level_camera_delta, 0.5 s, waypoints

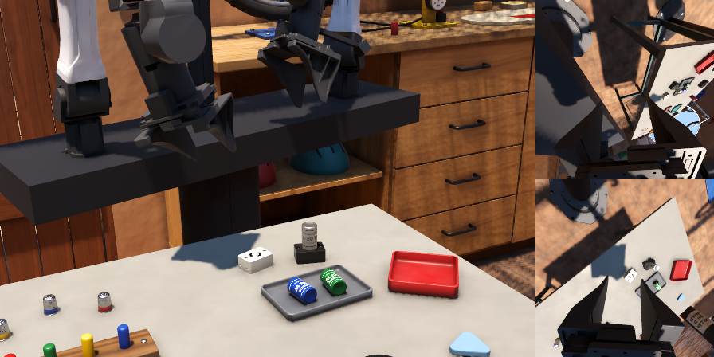R -81 278 868, 31 95 4, 92 -29 -27, 54. L 71 291 1183, -21 85 -48, 52 -32 -79, 75. Camera 428, -1 35 94, 100 3 0

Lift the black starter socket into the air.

R549543464527561504500
